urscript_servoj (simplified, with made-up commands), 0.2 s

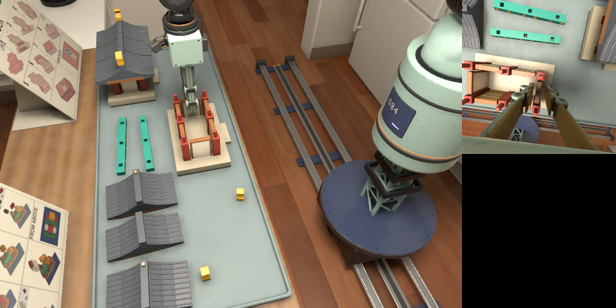R joints 11 43 109 0 28 -11, 755 -142 87, 0 0 -100, 0 -100 0, 32. Torso joints 151. Camera 820 652 771, -15 -63 -76, -97 23 0
servoj([0.1941, 0.7577, 1.8975, 0.0023, 0.4852, -0.1979])
rq_move(209)
set_torso([0.151])

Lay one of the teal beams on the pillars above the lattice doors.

servoj([0.1941, 0.7559, 1.8983, 0.0022, 0.4855, -0.1977])
